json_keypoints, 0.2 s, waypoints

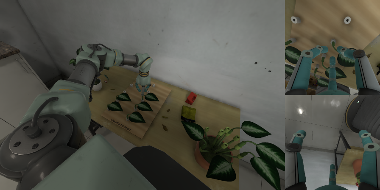R 252 -431 200, 0 0 -100, 17 99 0, 142, tips 0 -82 147, 71 41 147, -71 41 147. L 541 434 113, -1 6 -100, 94 -34 -3, 28, tips 0 22 147, 19 -11 147, -19 -11 147. Base. Head 40 46. Camera 86 51 700, 53 45 -72, 64 -77 0
{"right": {"points": [251.6, -431.2, 320.5, 238.4, -510.7, 200.2, 265.1, -350.9, 200.7], "thumb": [0.0, -81.8, 146.7], "index": [70.7, 40.8, 146.7], "middle": [-70.7, 40.8, 146.7]}, "left": {"points": [542.7, 427.0, 233.0, 564.0, 426.2, 112.5, 518.8, 442.5, 114.0], "thumb": [0.0, 22.4, 147.1], "index": [18.9, -11.0, 146.8], "middle": [-19.1, -10.7, 146.7]}, "base": [0.0, 0.0, 0.000], "head": [0.698, 0.806]}

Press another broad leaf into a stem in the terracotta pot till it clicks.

{"right": {"points": [251.7, -431.0, 320.5, 238.4, -510.5, 200.2, 265.2, -350.6, 200.8]}, "left": {"points": [542.6, 428.4, 200.7, 563.8, 427.5, 80.2, 518.6, 443.9, 81.7], "thumb": [0.0, 22.3, 147.1], "index": [19.2, -11.1, 146.9], "middle": [-18.6, -11.0, 146.8]}}
